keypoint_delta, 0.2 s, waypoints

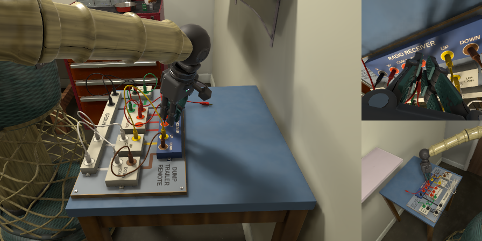R -45 416 619, -26 94 22, -64 0 -77, 10. Camera 493, -2 58 82, 100 3 0

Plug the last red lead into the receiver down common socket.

R500506500494500492506500506
